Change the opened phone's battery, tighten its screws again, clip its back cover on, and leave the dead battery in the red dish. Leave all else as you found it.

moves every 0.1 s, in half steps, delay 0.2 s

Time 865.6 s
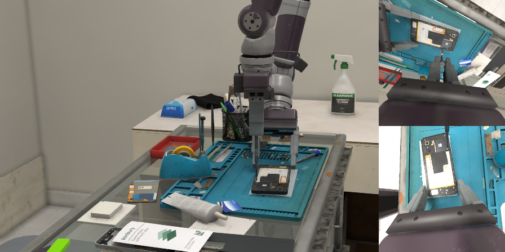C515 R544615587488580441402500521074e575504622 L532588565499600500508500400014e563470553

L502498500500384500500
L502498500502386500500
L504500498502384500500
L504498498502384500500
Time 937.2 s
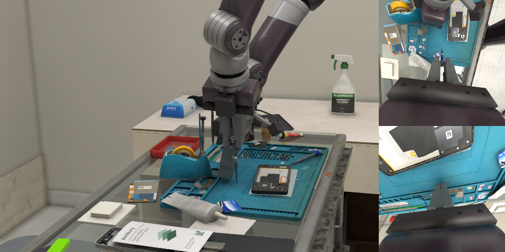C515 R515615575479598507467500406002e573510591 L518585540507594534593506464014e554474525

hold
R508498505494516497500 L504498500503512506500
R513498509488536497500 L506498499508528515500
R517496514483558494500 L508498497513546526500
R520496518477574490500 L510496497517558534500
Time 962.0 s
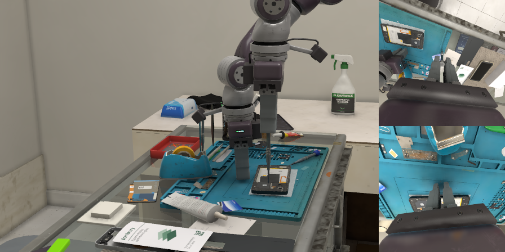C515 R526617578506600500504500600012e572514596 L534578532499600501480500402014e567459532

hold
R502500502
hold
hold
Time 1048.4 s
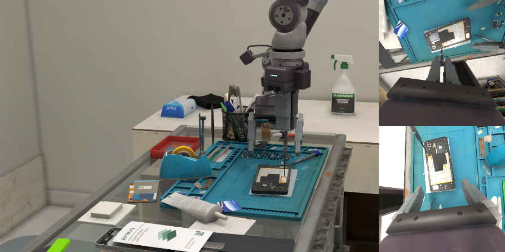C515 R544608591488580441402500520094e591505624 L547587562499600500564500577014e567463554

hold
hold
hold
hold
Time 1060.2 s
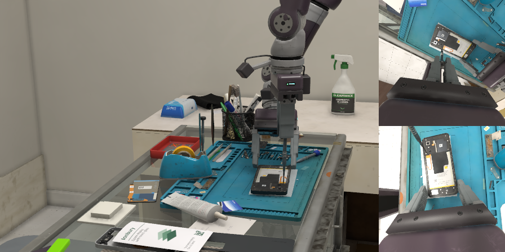C515 R544615587488580441402501520074e591512622 L546589562500600501497499600014e571467551

L498492500
L500492500
L502494500
hold
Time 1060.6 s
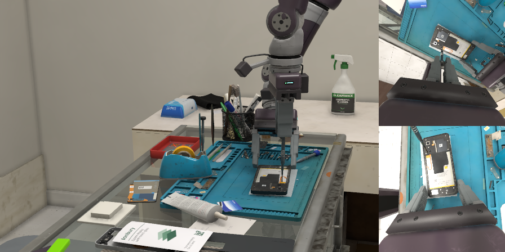C515 R544615587488580441402500520074e591512622 L545588562500600501497499600014e571467551

hold
L502498500500456500500
L502498500500412500500
L504498500500392500500
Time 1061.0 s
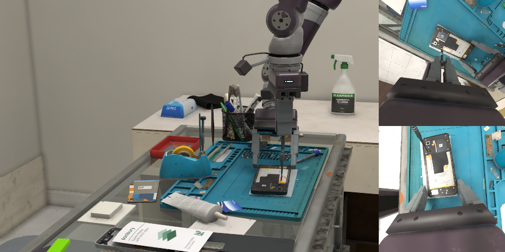C515 R544615587488580441402500520074e591512622 L545588562500600501494499600014e571467551

L504498502502392500500
L504498502502392500500
L502498500500390500500
L502498500500392498500
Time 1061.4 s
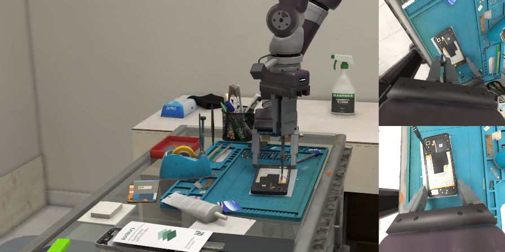C515 R544615587488580441402500520074e591512622 L546588562499600501426499567014e572466551

L502498500502392498500
L502498500502392500500
L502498500502390500500
L504498500502390500500
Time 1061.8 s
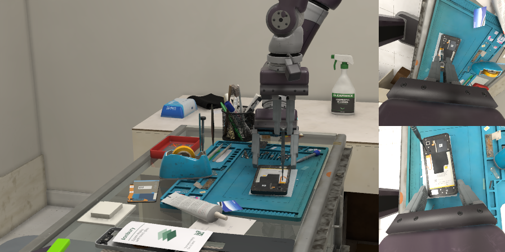C515 R544615587488580441402500520074e591512622 L545588562499600501400499495014e572466551

L504498498502390498500
L502498498500390498500
L502498498500392498500
L504498500502392500500
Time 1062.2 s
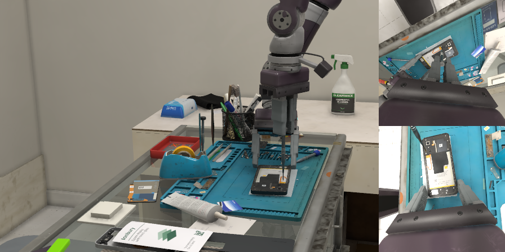C515 R544615587488580441402500520074e591512622 L546588562499600501434500425014e572466551

L504498500502392500500
L504498498502390500500
L502498498502390500500
L504500498502390500500
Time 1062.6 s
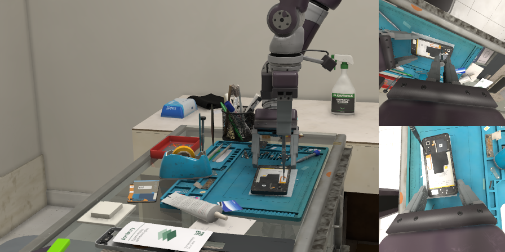C515 R544615587488580441402500520074e591512622 L546588562499600501506501400014e572466551

L504498500500392500500
L504498500500390498500
L504498500502392500500
L504498498502390500500
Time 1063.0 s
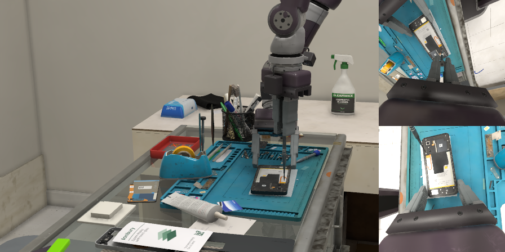C515 R544615587488580441402500520074e591512622 L546588561499600500575501434014e572466551

L504498498502390500500
L504498500502390500500
L506498501502392500500
L506498501500392500500
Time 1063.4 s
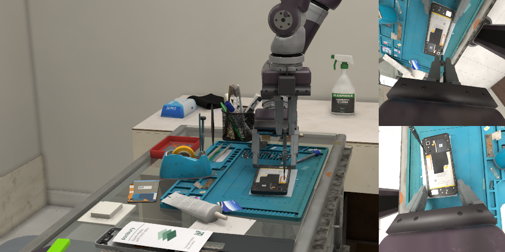C515 R544615587488580441402500520074e591512622 L546588561499600501600501508014e572466551

L504498500500398500500
L502498502500436500500
L502498500500476500500
L502498500500496500500
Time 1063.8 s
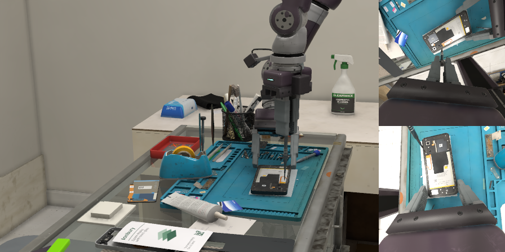C515 R544615587488580441402500520074e591512622 L547588561499600500568500573014e572466551

hold
hold
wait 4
L504502500
L506504499500498500500
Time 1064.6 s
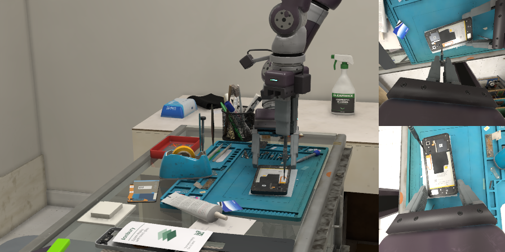C515 R544615587488580441402500520074e591512622 L547588561499600500565500576014e572466551

L504506498
L504504500
L502504500
L502502500
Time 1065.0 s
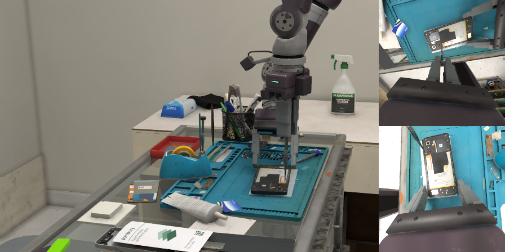C515 R544615587488580441402500520074e591512622 L547589561499600500564500577014e572467551

L502502500
hold
hold
hold
L502500500500508500500
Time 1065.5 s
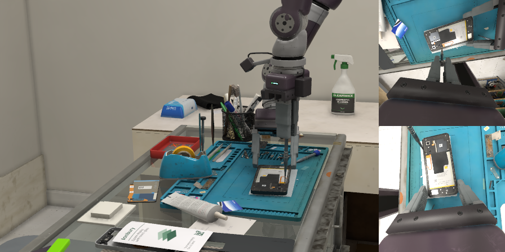C515 R544615587488580441402500520074e591512622 L547589561499600500564500577014e571467551

L502500498500546500500
L502502498500588502500
L502502498500612502500
L500500500498616500500
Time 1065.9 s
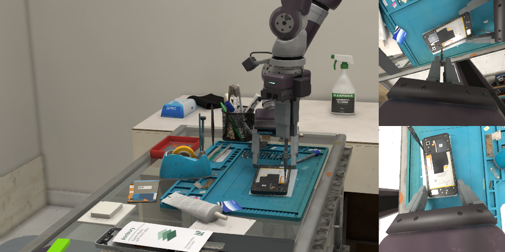C515 R544615587488580441402500520074e591512622 L547589561499600501585501553014e571467551

L500500500498616500500
L500502500498616500500
L502502500500616500500
L502500502500616500500
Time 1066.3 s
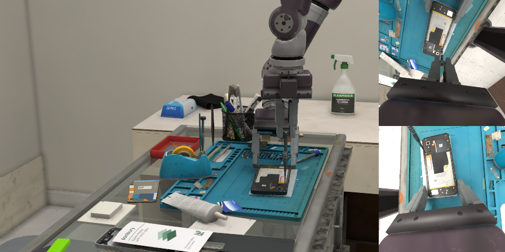C515 R544615587488580441402500520074e591512622 L547589561499600500596501473014e571467551

L502500502498614502500
L502502502498616502500
L502500502498618500500
L502500502498616500500
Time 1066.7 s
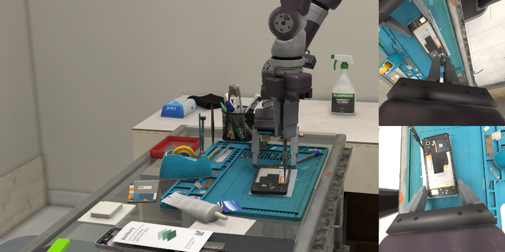C515 R544615587488580441402500520074e591512622 L546589561499600500544501410014e571467551

L502502502500614500500
L504500500500614500500
L504500500500616500500
L504502500498616502500
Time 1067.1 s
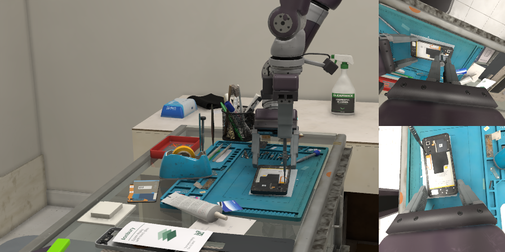C515 R544615587488580441402500520074e591512622 L546589562499600501463500407014e571467551

L504502500498614502500
L504500500498614500500
L504500500498616500500
L504500500498616500500
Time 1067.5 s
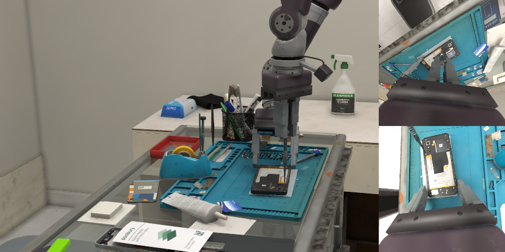C515 R544615587488580441402500520074e591512622 L547589562499600500403499475014e571467551

L504500500498614502500
L504500500500616502500
L502500498500614500500
L502500498498614500500
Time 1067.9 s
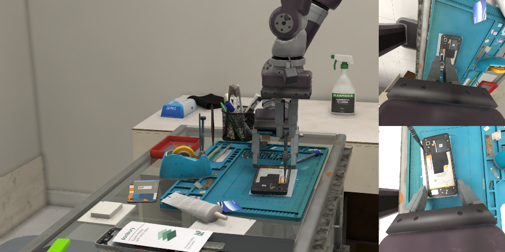C515 R544615587488580441402500520074e591512622 L547589562499600500411499546014e572467552

L502500500498614502500
L502500500498608502500
L502496500500570500500
L502492500500520500500
